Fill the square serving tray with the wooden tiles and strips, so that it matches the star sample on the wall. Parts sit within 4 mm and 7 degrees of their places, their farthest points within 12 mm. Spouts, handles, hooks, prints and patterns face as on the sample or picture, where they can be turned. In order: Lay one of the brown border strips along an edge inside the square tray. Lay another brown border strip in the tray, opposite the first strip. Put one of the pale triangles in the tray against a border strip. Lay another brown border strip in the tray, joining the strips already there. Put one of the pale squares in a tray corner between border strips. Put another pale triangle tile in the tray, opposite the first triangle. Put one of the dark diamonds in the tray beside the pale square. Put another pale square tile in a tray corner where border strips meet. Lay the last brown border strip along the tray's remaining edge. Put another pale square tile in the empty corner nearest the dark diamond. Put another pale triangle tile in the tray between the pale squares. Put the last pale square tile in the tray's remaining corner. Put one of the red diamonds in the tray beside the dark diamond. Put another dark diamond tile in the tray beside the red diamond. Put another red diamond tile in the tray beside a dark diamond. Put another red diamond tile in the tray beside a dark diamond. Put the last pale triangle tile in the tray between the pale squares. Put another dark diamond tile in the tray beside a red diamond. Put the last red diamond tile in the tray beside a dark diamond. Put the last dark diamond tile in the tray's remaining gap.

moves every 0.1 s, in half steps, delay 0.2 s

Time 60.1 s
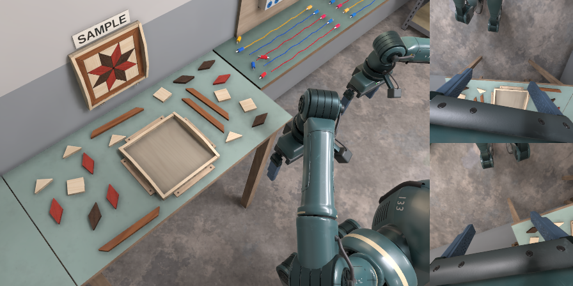C557 R616702420499600500417499445110e689661425 L557683357500600501417500445110e552652285

hold
L499500498
L495500496500498500500
L488500489503494500500
L479502481503490500500e500508476
L470504472504486499500e500512466
L466506465504482499500e498516460
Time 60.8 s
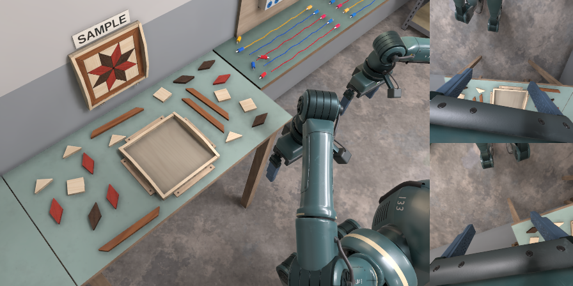C557 R616702420499600500417499445110e689661425 L555683355500600502418501443110e552653282

L461510459506480498500e495524452
L457516452508478497500e495532447
L454520449508476494500e494540443
L455528446507474493500e492546444
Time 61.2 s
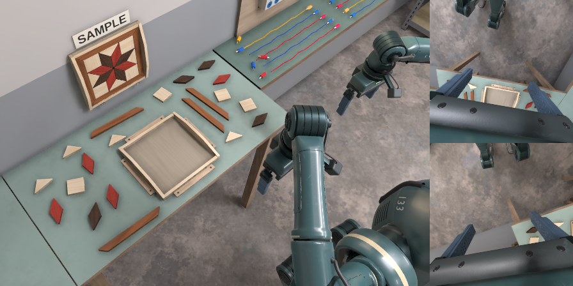C557 R616702420499600500417499445110e689661425 L548685347500600506426504432110e551658273

L456538445507476493500e490554444
L460546447507478490500e488562445
L466554455508480487500e485568452
L472564464507482485500e481576459
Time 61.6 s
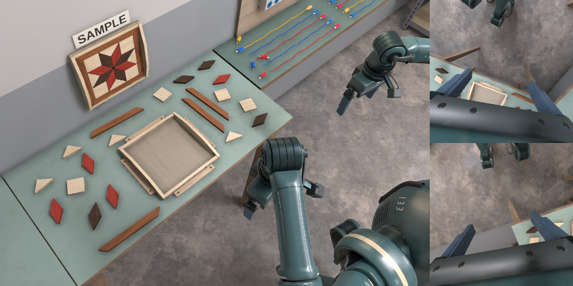C557 R616702420499600500417499445110e690661425 L538691336504599512440512421110e549669261

L480570475506486484500e478580469
L491574487505490482500
L500576503503496483500
L509576516502500486500e469580507
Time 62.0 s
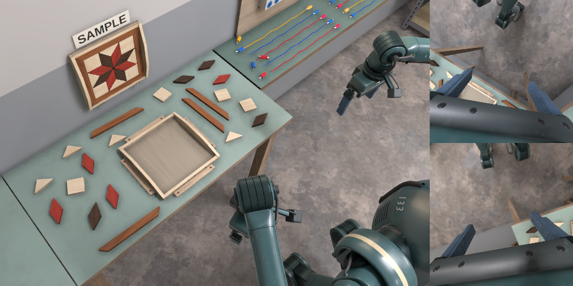C557 R616702420499600500417499445110e690661425 L533705329514597519452523416110e544686254

L518572529501504487500e462584522
L529566541502510489500e460578533
L536560548500516493500
L542552553498518497500e462556557
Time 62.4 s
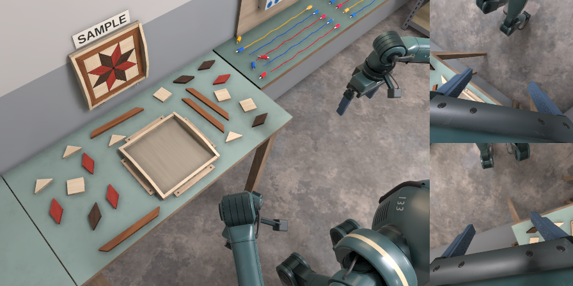C557 R616702420499600500417499445110e689661425 L535720333524595520454530416110e537703258

Re500496500 L548544557496520501500e463544565
L549536556496522505500e465528569
L554528555497524510500e467514575
L553524551495524511500e472506578
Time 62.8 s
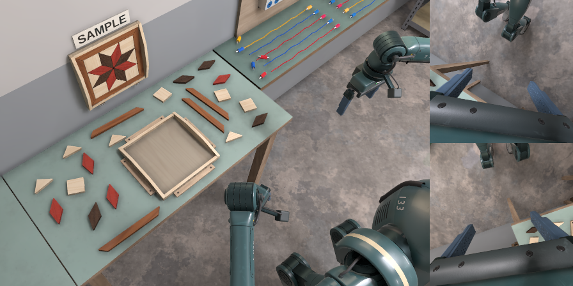C557 R616702420499600500417499445110e690660425 L544731344529595515444530422110e530712270

L547518543495522513500e477496568
L544514535494520516500e481486567
L540512528495518518500e485482559
Re500500500 L533510526495518518500e490478556
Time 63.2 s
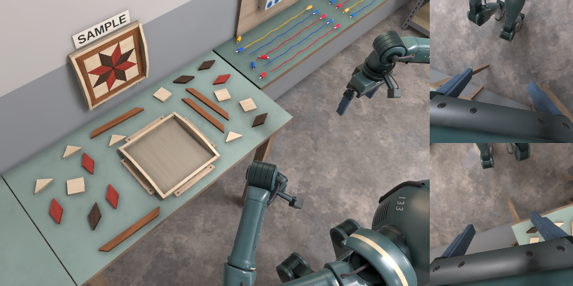C557 R616702420499600500417499445110e689660425 L554735354522597507430521432110e525712286

L527508520497516517500e496474549
L523506515497512517500e496476540
L518504512498510514500e499476533
L513502508496510512500e500480532
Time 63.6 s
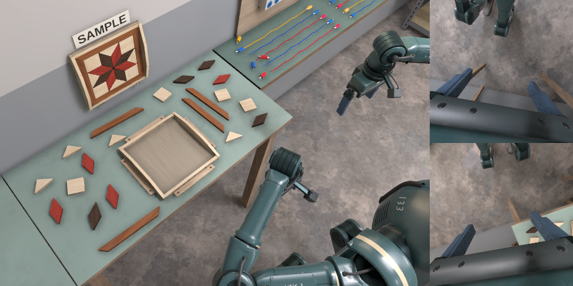C557 R616702420499600500417499445110e689661425 L562738360508600502419508441110e523707296

L509502506498506511500e501482522
L505502504500504507500
hold
L501500502
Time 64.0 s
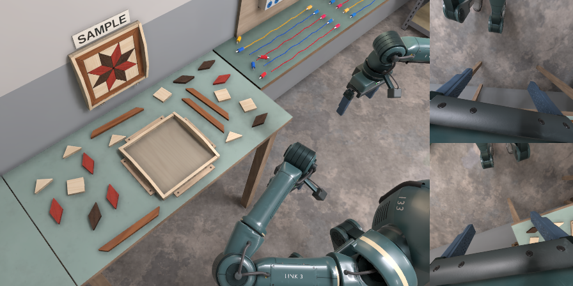C557 R616702420499600500417499445110e689661425 L564738361500600500416500445110e523703301

hold
hold
hold
hold
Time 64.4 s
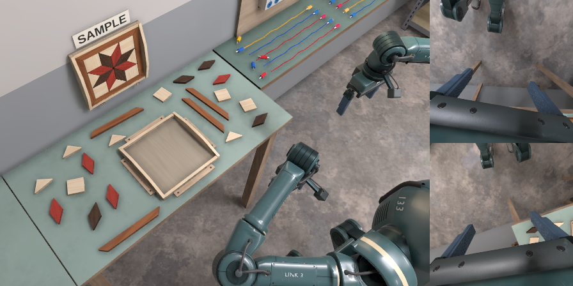C557 R616702420499600500417499445110e689661425 L564738361500600500416500446110e523703301

B504503501
B509508503
B516513504
B522518506
B527522507
B532526509
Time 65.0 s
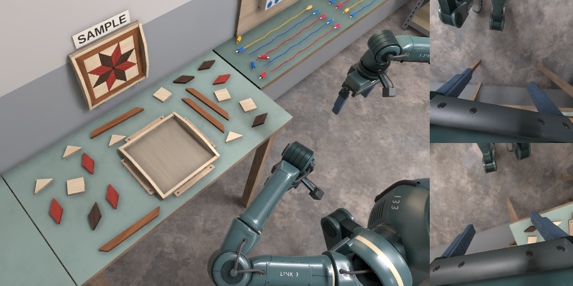C557 R609702421499600500417499444110e681661427 L558738362500600500417500445110e517703302

B536530510
B540533511
B543535511
B545537512
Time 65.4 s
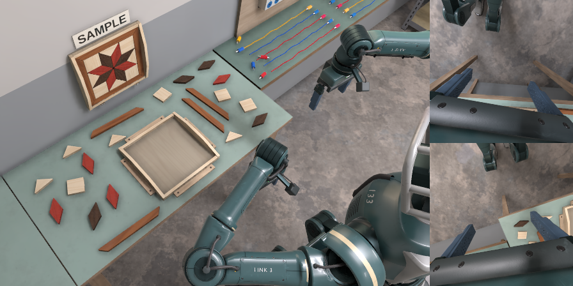C557 R587702425499600500419499442110e660661433 L537738365500600500418500442110e499703304

B547539513
B547540513
B548540513
B547539513
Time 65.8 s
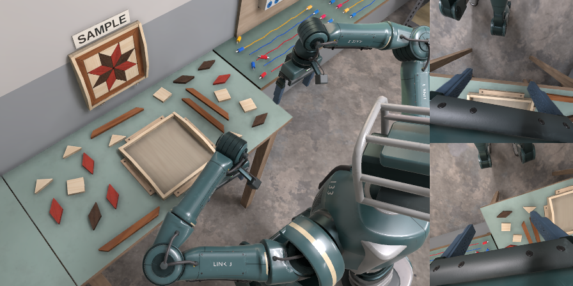C557 R559702430499600500421499439110e632661440 L512738368500600500420501439110e476703305

B545538513
B543536512
B540533511
B537530510
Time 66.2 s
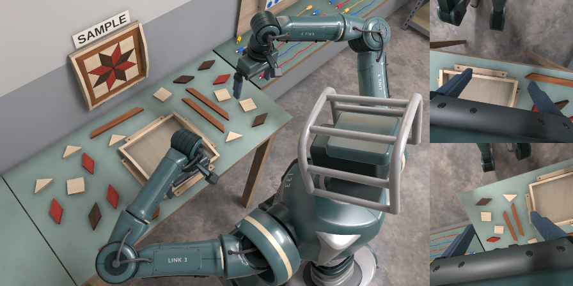C557 R534702433499600500423499436110e604661446 L489738369500600500423501437110e453703305

L502500499 B532526509
B527523508
B522518506
B517514504
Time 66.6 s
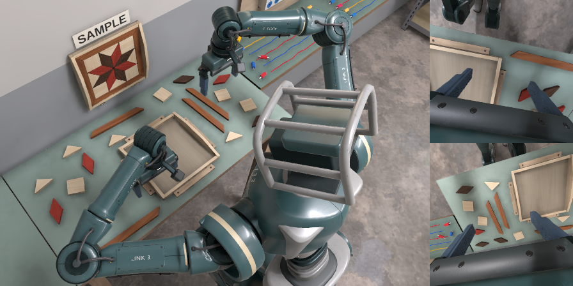C557 R513702435499600500425499434110e584661450 L470738370500600500424501435110e436703305

B511509503
hold
hold
hold
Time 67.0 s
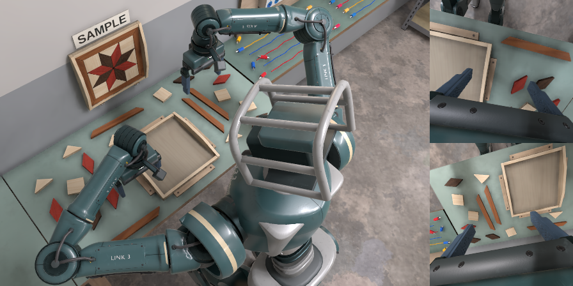C557 R504702435499600500426500433110e576661451 L461738370501600500425501434110e430703304

hold
hold
hold
hold
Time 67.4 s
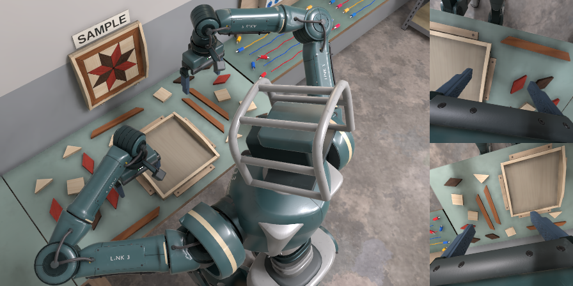C557 R504702435499600500426499433110e576661451 L462738370500600500425500434110e430703304

R502510504500500500460 L496504513500492500460
R505522511500498500460 L490506530503482501460
R507538519500498500460 L483512551504468503460
R510550524500496500460 L474516569506458504460
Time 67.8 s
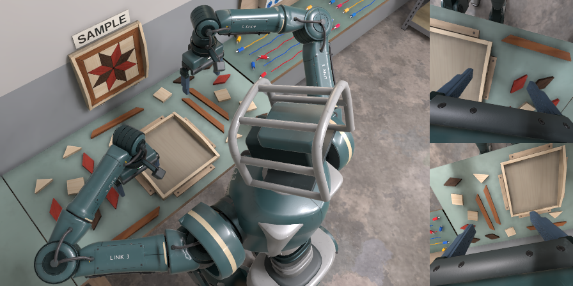C557 R505704436499600500426499433099e577661452 L461739373500600501429501429099e430703307

R513564531500496500460 L469522590506446504460
R516574537500496500460e522532527 L463524604508438503460
R517578538500494500461e522532525 L462526611510434502460
R517580538500494500500e522534525 L462526611513432503468
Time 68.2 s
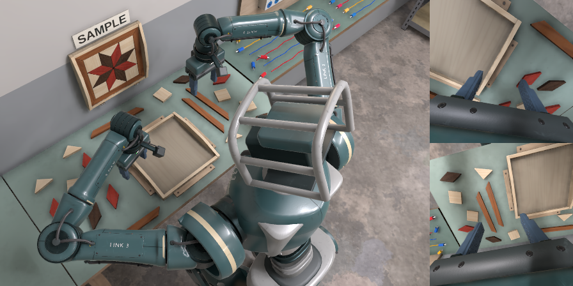C557 R508719444499600500428499430059e581667457 L453743393497600505464503407058e429704320

R517580538500494500500 L462524611513432503500
R519578538500496500500 L462524611512432501500
R518578536500494500500 L460520612513432500500
R516578537 L461516609515434499500
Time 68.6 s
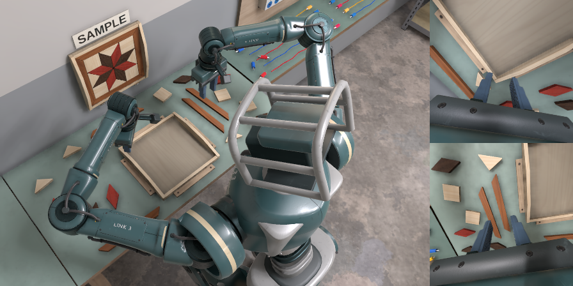C557 R511733451499600500431500428033e585675462 L446748413493599509506509401031e432706336

R515572535500496500500e513530513 L464508601515440499500
R513560531500496500500 L468506588513448498500
R510542524500496500500 L475508571511458499500
R506530517 L481516552509468500500
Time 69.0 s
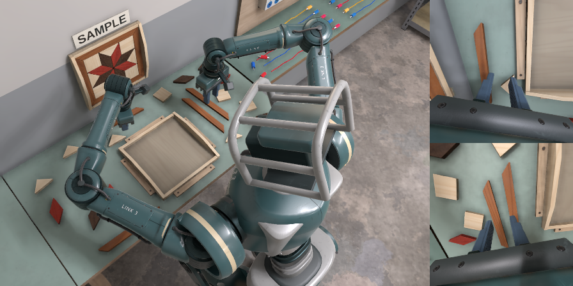C557 R514749458500600500433500425033e588682466 L438751435489598514551518416031e438707352

R505522511 L488520533506478499500
R504518507 L492520520504488500500
R502512504500498500500 L496512511
hold
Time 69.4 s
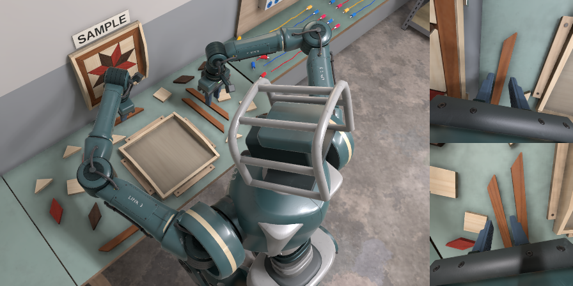C557 R515754461500600500434500425033e588685467 L436755441487598516562520424031e441709358

hold
hold
L500510500500500500503
L501520497
L501526497
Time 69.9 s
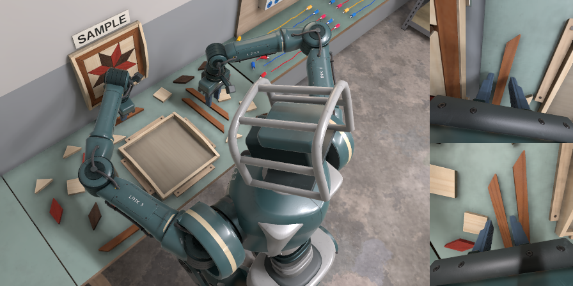C557 R515754461500600500434500424033e588685467 L435755442487598516562521424033e441709358

L501522497
L500516500
L500510500
hold
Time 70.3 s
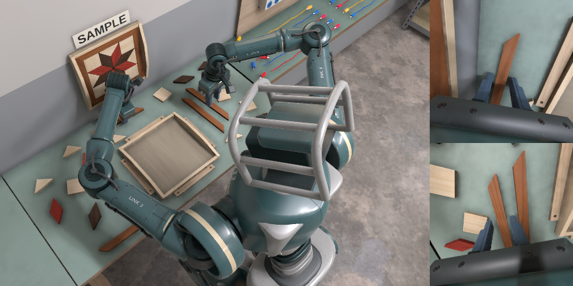C557 R515754461500600500434500424033e588685467 L436760441487598516562521424034e441711358

hold
hold
L500500500500500500480
hold
hold
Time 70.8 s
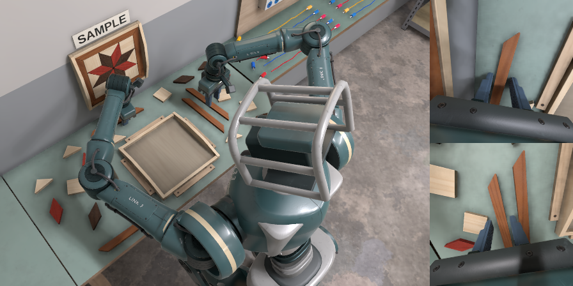C557 R515754461500600500434500424033e588685467 L436760441487598516562521424034e441712358

hold
hold
hold
L500492500
L500478500500500500490
